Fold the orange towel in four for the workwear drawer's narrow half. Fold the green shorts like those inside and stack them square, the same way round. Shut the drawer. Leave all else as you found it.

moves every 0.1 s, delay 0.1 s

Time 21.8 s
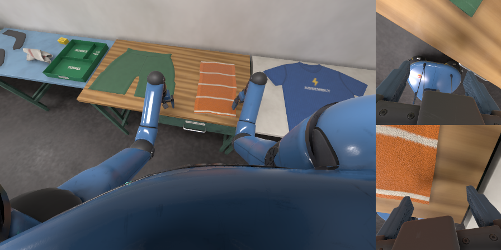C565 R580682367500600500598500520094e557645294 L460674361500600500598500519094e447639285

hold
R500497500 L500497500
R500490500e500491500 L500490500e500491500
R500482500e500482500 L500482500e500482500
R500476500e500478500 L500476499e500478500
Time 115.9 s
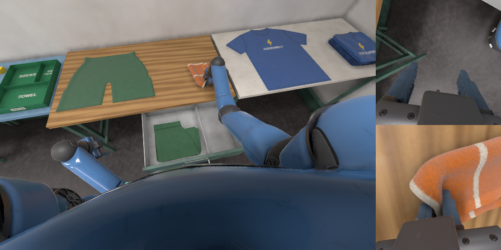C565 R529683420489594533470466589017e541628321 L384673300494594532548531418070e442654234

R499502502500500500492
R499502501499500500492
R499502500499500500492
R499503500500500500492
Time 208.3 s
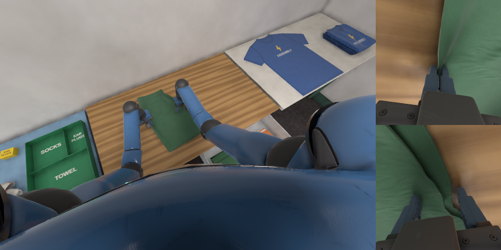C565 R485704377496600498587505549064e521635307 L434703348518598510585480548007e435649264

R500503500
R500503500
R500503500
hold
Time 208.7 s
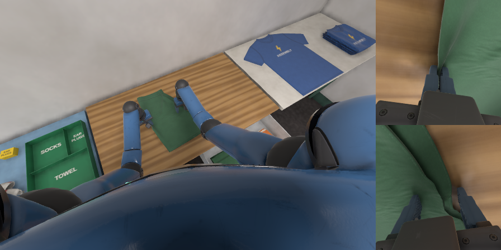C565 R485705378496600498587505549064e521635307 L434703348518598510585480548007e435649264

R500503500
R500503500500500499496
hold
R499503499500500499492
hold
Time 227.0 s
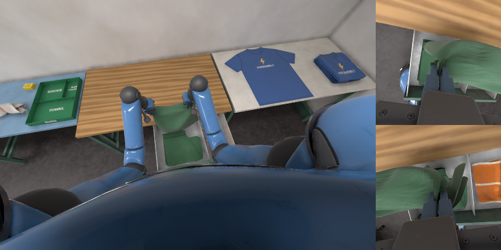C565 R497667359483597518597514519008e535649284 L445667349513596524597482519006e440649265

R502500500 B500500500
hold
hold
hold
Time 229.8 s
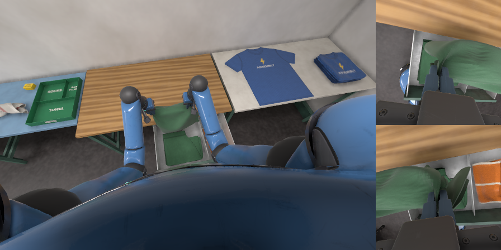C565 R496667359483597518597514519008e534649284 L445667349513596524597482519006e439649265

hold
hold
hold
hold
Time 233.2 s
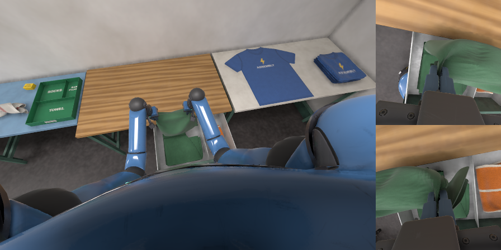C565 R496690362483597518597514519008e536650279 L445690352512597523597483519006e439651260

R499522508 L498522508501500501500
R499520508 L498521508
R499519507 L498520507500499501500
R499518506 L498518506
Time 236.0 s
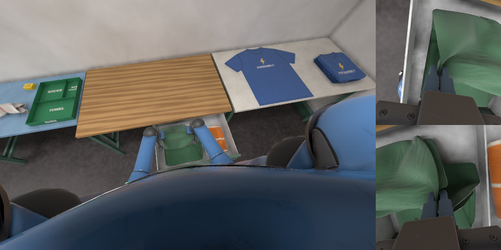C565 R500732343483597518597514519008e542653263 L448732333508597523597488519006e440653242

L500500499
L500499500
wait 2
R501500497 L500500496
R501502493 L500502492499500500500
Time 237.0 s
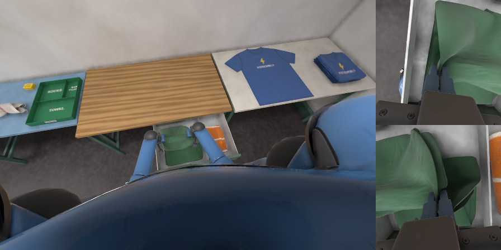C565 R500734338482597518597514519008e544654258 L449734327507597522598488519006e439654238

R504510480 L503510480501500501500
R504511481 L503511481501500502500
R504511482501500500500 L502511483
R504511483 L502511484500500501500
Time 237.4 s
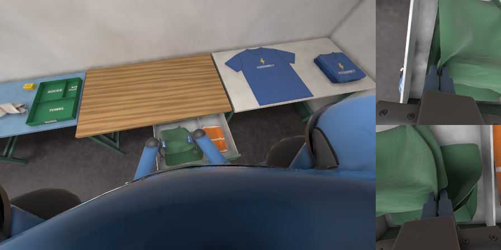C565 R501739330482597519597514519008e548653253 L450739319506597524598490519006e439653231

R503512485 L503511485500500502500
R504513485 L503512485
R504512485 L502512486
R503512486501500500500 L502512486501500501500
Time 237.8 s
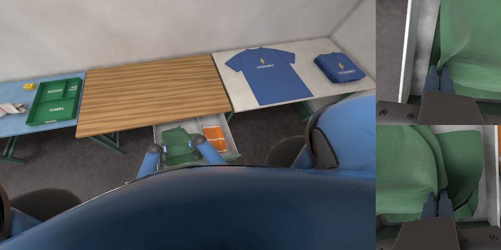C565 R503744323482596520597514520008e550653249 L451744312504597524598491519006e438653227

R503512487 L502512487501499502500
R504512487 L502512488500499502500
R503511488 L502511489
R503511489501500500500 L502511489500500501500
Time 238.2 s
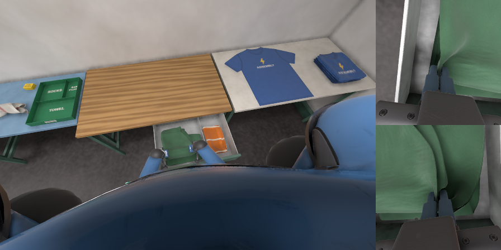C565 R504749317482596521597514520008e552653247 L452749307502597525598493520006e437653224

R503511489 L501511489
R503511489 L501511489500500501500
R503510490 L501511490501500501500
R503510491500500500500 L501510491501500501500
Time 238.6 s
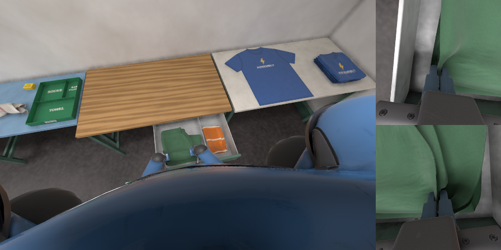C565 R504754313482596522597514520008e553652246 L453754303501597525598494519006e436653223

R502510492 L501510492
R502510493501501500500 L501509493500500501500
R502509494 L501509494
R502508494 L500508494
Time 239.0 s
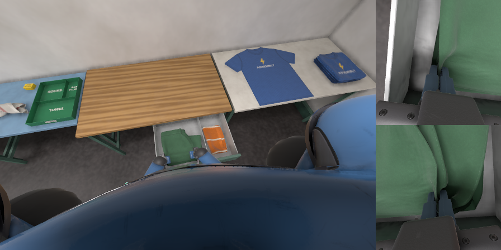C565 R505758310481596523597514519008e553652246 L454758300500596526598494519006e435653223

R501507495 L500508495
R502508495 L500508496
R502508496 L500507496
R501507496 L500506496
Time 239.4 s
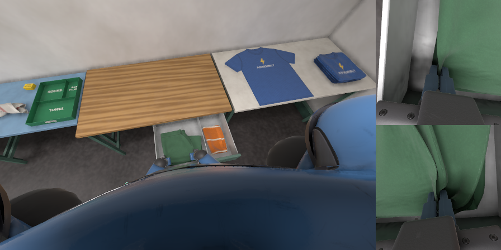C565 R505761308481595523597514519008e553653247 L454761298500596526598495519007e435653225

R501505497 L500505497
hold
hold
hold
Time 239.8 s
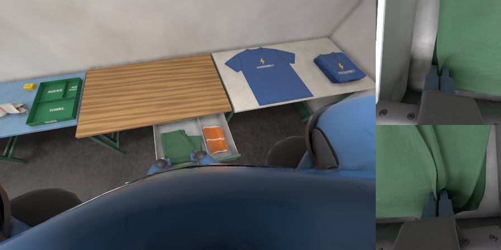C565 R505762308481595524597514519008e553653248 L454762298500596527598494519006e435653225

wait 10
R502502497498500499500 L499501498
R502500497498500499520 L498500498498500501521
L498500498
R502501498499500500500 L498500498
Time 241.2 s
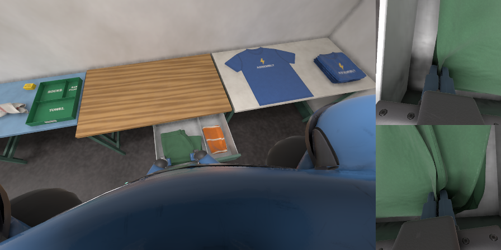C565 R505762307482596523597514519008e553653247 L454762297500597526598495519007e435653225

R502500499499500501500 L498500498500499500500
R502499500 L498500498
R502499501500500501500 L498500500
R503499501 L498500500
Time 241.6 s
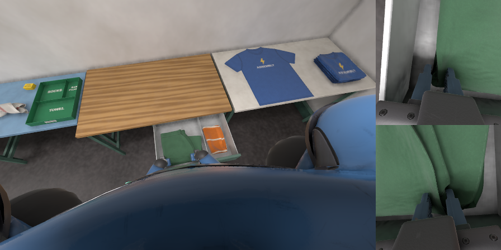C565 R506762307481596522597515519028e553653246 L453762297500597526598495520027e435653224

R504500501500500501500
R504500501499500501500 L498500500
R505500501499500502500 L498499499
R507500502500500502500 L497499499
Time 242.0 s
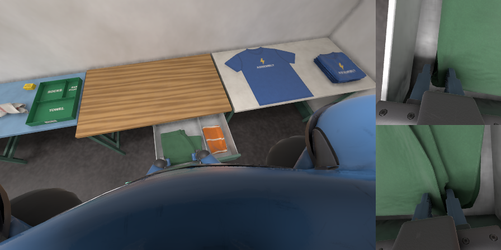C565 R508762307479596521597517519028e553652245 L453762296499597526598495521027e435653224

R508500502500500502500 L497499499
R509500502500500502500 L498498500
R512500502 L499497500
R513500502 L500496500
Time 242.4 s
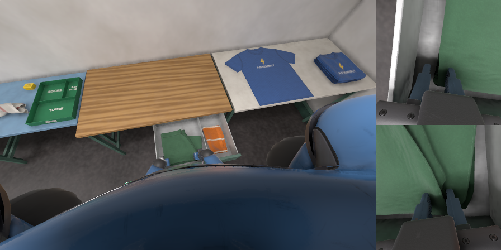C565 R512762308476595521596521519028e552652243 L452761296500597526598495520028e436652223

R513500502 L500494500
R512500503 L499492501
R510500503 L499491501
R508499502 L499490500
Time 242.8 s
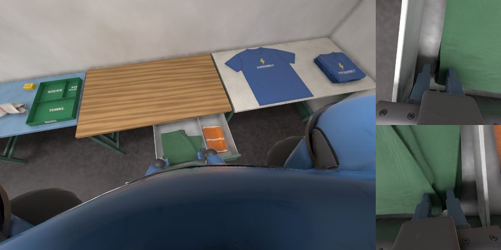C565 R516761309475595521596521519028e550652241 L451759296500597526598495520027e435652221

R506495501499500498500 L499489500499500500500
R505490501498500497500 L500487501498500500500
R504483501499499496500 L500484501498500500500
R504479501499499496500 L500481500498501499500
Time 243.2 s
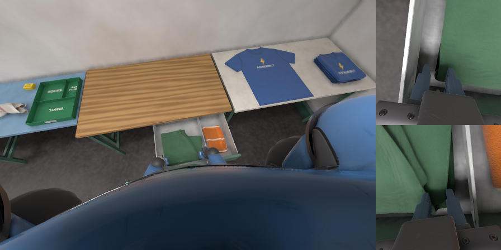C565 R520759310477595519596519519028e550652240 L451754297500597524598495520027e434652218

R502476501498500496500 L500480500498501499500
R501474502498500497504 L499479500497500500504
R501473501498500496500 L497477500496500501500
R501471501497500495508 L495475500496500501508
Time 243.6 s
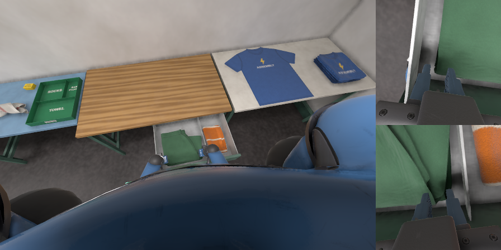C565 R521749310483597517597514519028e552650235 L451745297501598521598495519027e434651215

R500469501496499495500 L493474500495500501500
R499468501496499495504 L492473500495500501504
R499471501496500494500 L492476500495500502500
R500476500497500494503 L492480499495500502503
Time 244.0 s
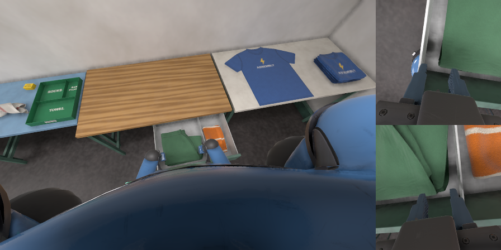C565 R521735310490599512598508519040e554650234 L448733296499599514598498519039e435651213

R500482500498500496500 L492485499497500501500
R500487500498500497500 L493489499498500500500
R499491500499500498500 L495492498
R500493500499500498500 L495494499499500500500
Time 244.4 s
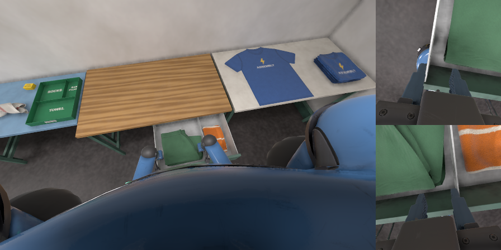C565 R521727310497600508598502519043e555650235 L445726296498600509598500519042e436651213

hold
R500499501500500499503 L499500500500500500503
hold
L500500500
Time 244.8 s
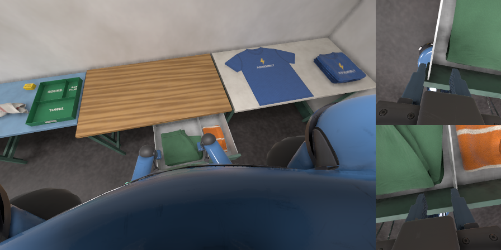C565 R521725311499600507598500519043e555650236 L443725296498600508598501519042e437650213

hold
hold
hold
hold
R501500495500499500492
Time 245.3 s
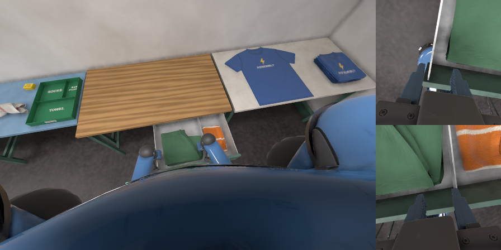C565 R521725311499600507598499519046e555650236 L443725296498600508598501519045e437650213

R503500490500499500484
R505500485500500501500
R507501481500500501482
R509502477
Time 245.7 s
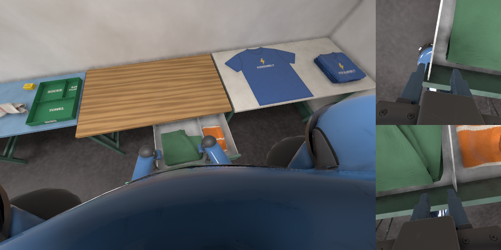C565 R522725307499600507598500520030e557649232 L444725296498600508598501519045e437650213

R510502475500500500491
R511503474
R510505476499500500496
R509508477
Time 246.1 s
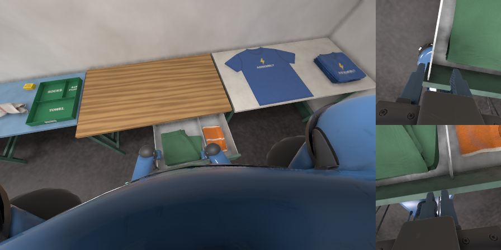C565 R526726296498600507598500520012e563645224 L443725296498600508598501519045e437650213

R509510478500500500494
R508514480
R506517484
R503520491
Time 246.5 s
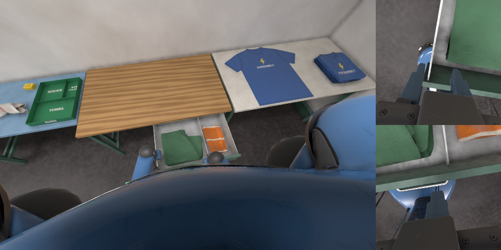C565 R530731286498600507598500520000e567642218 L443725296498600508598501519045e437650213

R501522495501500501500
R500522498
R500521499501500500500
R500517501502500500500
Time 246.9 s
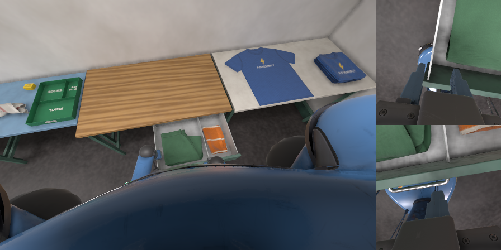C565 R531740284498600508598501520000e568642219 L443725296498600508598501519045e437650213

R500513501502500501500
R500510501502500501500
R499508502502500500500
R499504501502500500500
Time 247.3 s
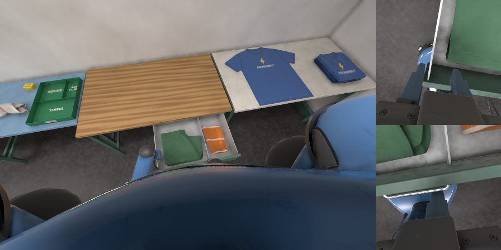C565 R531747284497599510598501520000e567643221 L443725296498600508598501519045e437650213

hold
hold
hold
R500501503
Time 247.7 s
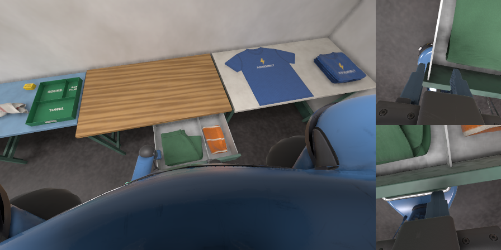C565 R531748284497599512598501520000e568643222 L443725296498600508598501519045e437650213

R500502506501500500500
R499502509502500500500
R498501510
R498501511501500500500
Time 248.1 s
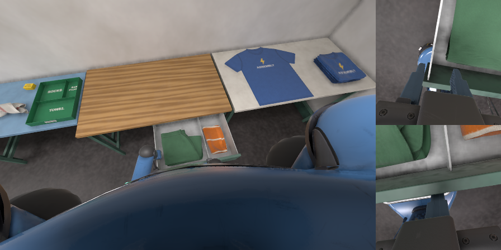C565 R530748287497599514598500520000e566644223 L443725296498600508598501519045e437650213

R497501515502500500500
R495500521504500501500
R494500527505500501500
R493500531506500501500
